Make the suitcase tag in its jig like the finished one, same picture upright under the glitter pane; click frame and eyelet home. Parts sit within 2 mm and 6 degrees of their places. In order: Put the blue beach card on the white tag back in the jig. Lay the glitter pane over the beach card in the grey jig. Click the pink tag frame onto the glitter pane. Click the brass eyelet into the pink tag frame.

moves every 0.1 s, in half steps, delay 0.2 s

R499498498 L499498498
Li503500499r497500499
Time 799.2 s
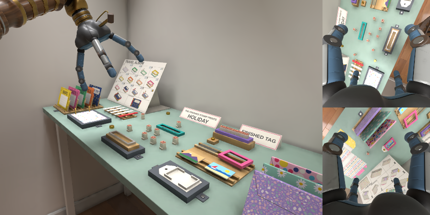C516 R597516320493598520572491569195t500390679i609500679m500609679r391500679e538470226 L457518432546589501521491403195t500610679i610500679m500390679r390500679e391489338

Li513500495r487500495
Li523500489r477500489
Li529500483r471500483
Li523500484r477500484
Li513500490r487500490
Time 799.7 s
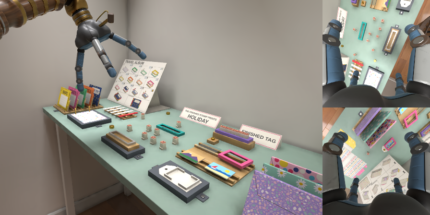C516 R597516320493598520572491569195t500390679i609500679m500609679r391500679e538470226 L457518432546589501521491403195t500610679i632500669m500390679r368500669e391489338

Li506500495r494500495
Li504500496r496500496
Lt500499500m500503500r494500494
Lt500493501i502500498m500510502r495500495
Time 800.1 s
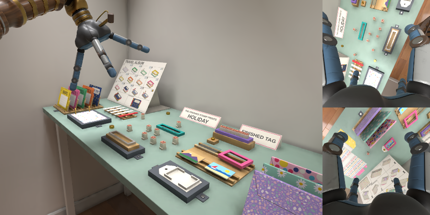C516 R597516320493598520572491569195t500390679i609500679m500609679r391500679e538470226 L457518432546589501521491403195t500610679i644500660m500390679r356500660e391489338

Lt500464509m500523506r509500507
Lt500464508m500523505r513500510
Lt500464505m500523504r520500514
Lt500463499m500523502r521500513
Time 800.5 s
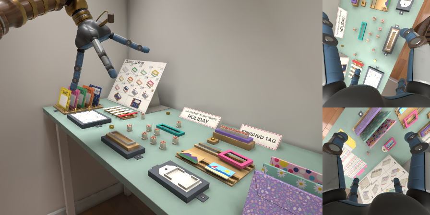C516 R597516320493598520572491569195t500390679i609500679m500609679r391500679e538470226 L457518432546589501521491403143t500576687i643500660m500413684r369500670e391489338

Lt500467497m500523501r521500511
Lt500475495m500523499r522500510
Lt500483493m500523498r523500508
Lm500522496r523500507
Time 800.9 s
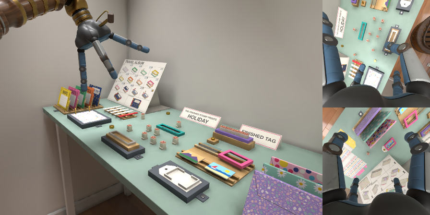C516 R597516320493598520572491569195t500390679i609500679m500609679r391500679e538470226 L457518432546589501521491403077t500537683i643500660m500440685r398500685e391489338

Lm500521496r524500505
Lm500519496r524500504
Lm500513497r524500502
Lr524500500
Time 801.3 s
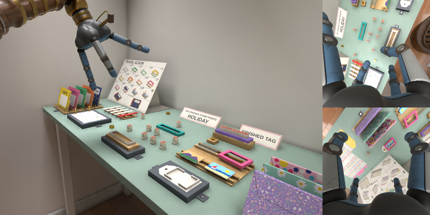C516 R597516320493598520572491569195t500390679i609500679m500609679r391500679e538470226 L457518432546589501521491403048t500530679i643500660m500463681r425500691e391489338

Lr524500499
Lr524500497
L496498499r524500496
Lr523500494
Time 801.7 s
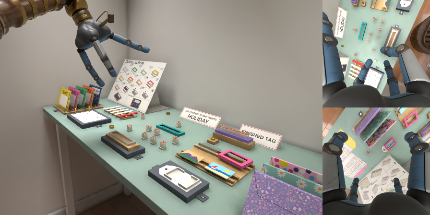C516 R597516320493598520572491569195t500390679i609500679m500609679r391500679e538470226 L457518432546589501521491403041t500530679i643500660m500470679r455500691e391489338

Lr523500493
L499498498r522500491
Lr522500490
Lr521500489
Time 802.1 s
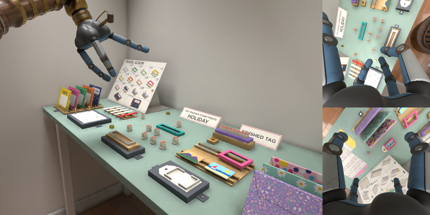C516 R597516320493598520572491569195t500390679i609500679m500609679r391500679e538470226 L457518432546589501521491403041t500530679i643500660m500470679r487500682e391489338

Lr520500488
Lr514500490
Lr509500492
Re505502503 Lr505500494e501504506
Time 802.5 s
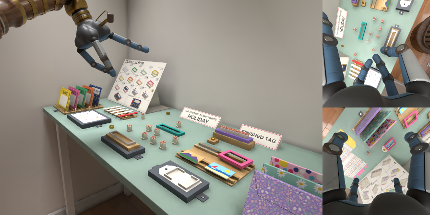C516 R597516320493598520572491569195t500390679i609500679m500609679r391500679e538470226 L457518432546589501521491403041t500530679i643500660m500470679r509500668e391489338

Lr505500494
Re507504504 Lr504500494e500508508
R498496500 Lr504500494
Re507506504 Lr504500494e500510508
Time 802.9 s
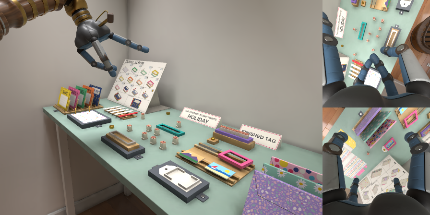C516 R597517320493598520572491569195t500390679i609500679m500609679r391500679e538471226 L457518432546589502521491403041t500530679i643500660m500470679r515500661e391491338

Lr503500494
Re507510504 Lr503500494e502512511
Re509510504 Lr503500494e501514513
Re509510504 L499498498r503500493e501516513
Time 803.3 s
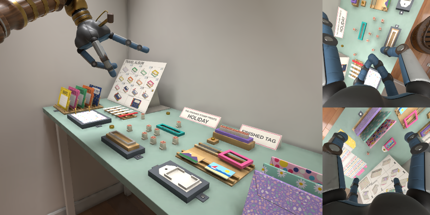C516 R597516320493598520572491569195t500390679i609500679m500609679r391500679e539472226 L457518432546589502521491403041t500530679i643500660m500470679r519500654e391493339

Re509508504 Lr502500493e501512513
Re509510504 Lr502500493e501514513
Re509510504 Lr502500493e501516513
Re512510503 Lr502500493e501516513
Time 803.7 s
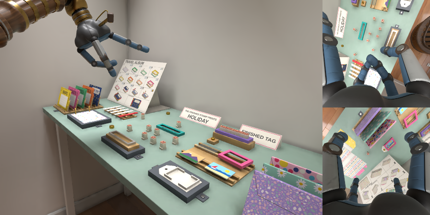C516 R596516320493598520572491569195t500390679i609500679m500609679r391500679e540476227 L457518432546589501521491403041t500530679i643500660m500470679r522500644e391496340

Re512510503 Lr501500493e501516515
Re511512505 Lr501500493e501518515
Re511514507 Lr501500493e501518515
Re511514505 Lr501500494e500518516
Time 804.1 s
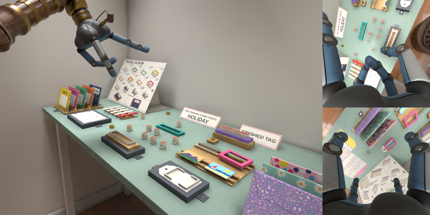C516 R597516320493598520572491569195t500390679i609500679m500609679r391500679e541479226 L457518432546589502521491403041t500530679i643500660m500470679r524500635e391500342

Re511514505 Le500518516
Re513514505 Lr500500498e502520517
Re513514505 Le502520517
Re513514505 L498498500e502520519
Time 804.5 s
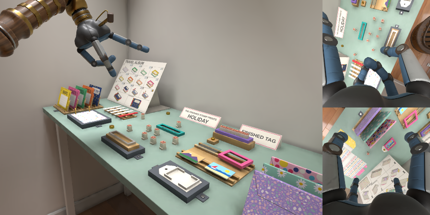C516 R596516320493598520572491569195t500390679i609500679m500609679r391500679e543483227 L457518432546589502521491403041t500530679i643500660m500470679r524500631e391505345

Re513516507 Le502520519
Re513516507 Le502522519
Re513516505 Le502520519
Re513514505 Le501520521
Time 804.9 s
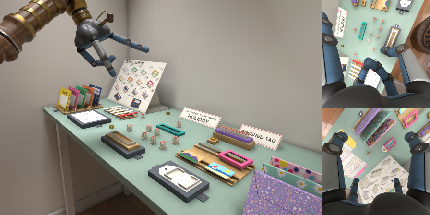C516 R597516320493598520572491569195t500390679i609500679m500609679r391500679e545487227 L457518432546589502521491403041t500530679i644500660m500470679r524500630e391510348

Re513514507 Le501520521
Re513516507 L498498500e495520523
Re513516507 Le483518527
Re515516506 Le474518531
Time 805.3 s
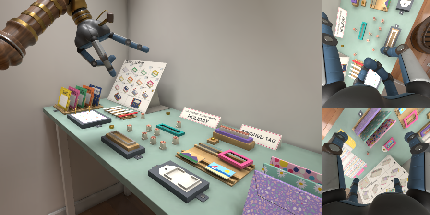C516 R597516320493598520572491569195t500390679i609500679m500609679r391500679e547491228 L457518432546589502521491403041t500530679i644500660m500470679r524500630e391515351

Re515514506 Le472516530
Re513514507 Le472514530
Re513514507 Le474514531
Re515514508 Le476514531
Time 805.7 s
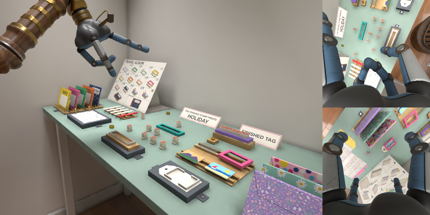C516 R596516320493598520572491569195t500390679i609500679m500609679r391500679e550494229 L457518432546589502521491403041t500530679i644500660m500470679r524500630e385518357

Re515512506 Le479514530
Re516510504 Le479512528
Re518508500 Le481510528
Re521504497 Le481510528
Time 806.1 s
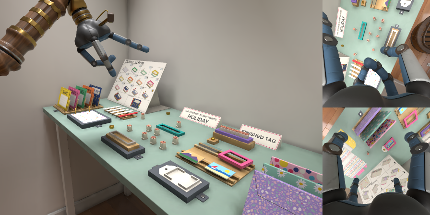C516 R596516320493598520572491569195t500390679i609500679m500609679r391500679e553498229 L457518432546589502521491403041t500530679i644500660m500470679r524500630e380522363

Re522502495 Le483510527
Re519502496 Le484510525
Re519502496 Le486508525
Re517502498 Le486508523
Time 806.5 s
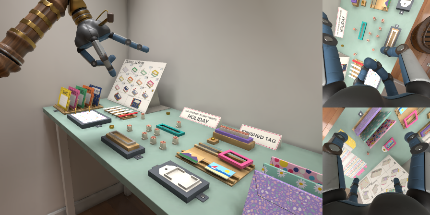C516 R597516320493598520572491569195t500390679i609500679m500609679r391500679e557499228 L457518432546589502521491403041t500530679i644500660m500470679r524500630e376524369

Re517502498 L499500498e488508524
Re517502498 Le489508522
Re515502499 Le491508522
Re514502501 Le491506521
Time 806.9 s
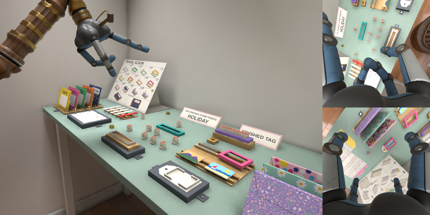C516 R597516320493598520572491569195t500390679i609500679m500609679r391500679e560500226 L457518432546589502521491403041t500530679i644500660m500470679r524500630e373526373

Re512502501 Le492506519
Re513502499 Le493504519
Re512502501 Le494504517
Re510502500 Le494504517
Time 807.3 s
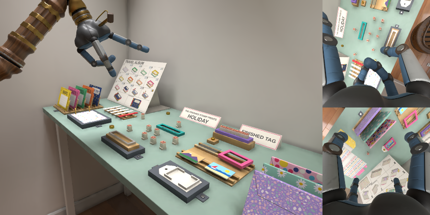C516 R597516320493598520572491569195t500390679i609500679m500609679r391500679e563501225 L457518432546589502521491403041t500530679i644500660m500470679r524500630e371528377

Re510500500 Le494504515
Re510500500 Le497504514
hold
Re508502502 Le497502512
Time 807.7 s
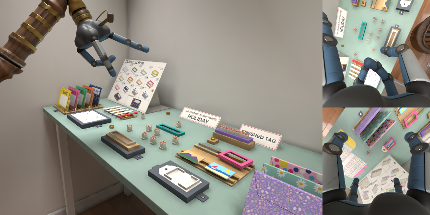C516 R596516320493598520572491569195t500390679i609500679m500609679r391500679e565501225 L457518432546589502521491403041t500530679i644500660m500470679r524500630e370529380

hold
R499500498e508502502 L499500498e497502512
Re506500501 Le498502510
hold
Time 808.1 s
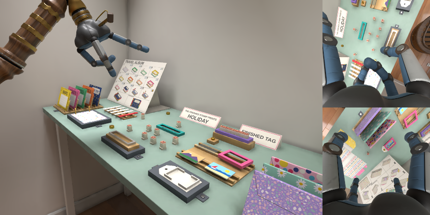C516 R597516320493598520572491569195t500390679i609500679m500609679r391500679e566502225 L457518432546589502521491403041t500530679i644500660m500470679r524500630e369529382

hold
Re503500503 Le498500508
hold
hold
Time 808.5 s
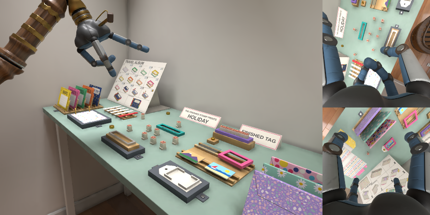C516 R596517320493598520572491569195t500390679i609500679m500609679r391500679e567502224 L457518432546589502521491403041t500530679i644500660m500470679r524500630e368530383

hold
hold
L512500491500510498500e493488513
L531500481500522498500e485474527
L560502465499530498500e483460539
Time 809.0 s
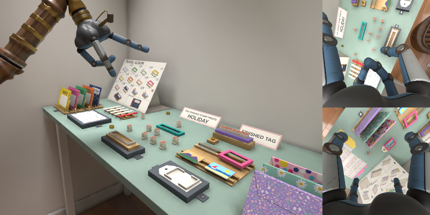C516 R596516320493598520572491569195t500390679i609500679m500609679r391500679e567502224 L457518432546589501520491402041t500530679i644500660m500470679r524500630e367529384

L583504452499534496500e484448550
L591510445499534496500e488440553
L591516445497534493500e498442551
L591522445498534491500e525466535
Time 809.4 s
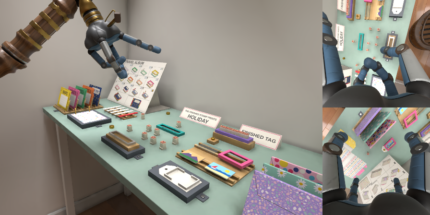C516 R596516320493598520572491569195t500390679i609500679m500609679r391500679e567502224 L474520421546588488494490401041t500530679i644500660m500470679r524500630e364518394

L591526445498532489500e551494518
L592530448498532489500e564508509
L590536449499534487500e567512503
L588544449499534487500e564514499
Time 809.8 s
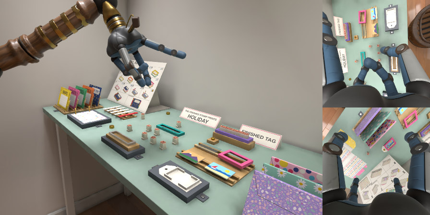C516 R596516320493598520572491569195t500390679i609500679m500609679r391500679e567502224 L494526410547585475469490406041t500530679i644500660m500470679r524500630e373514400

L584550450499532487500e563514494
L581556453499530485500e568526481
L576562454500530484500e568530475
L572570455500530484500
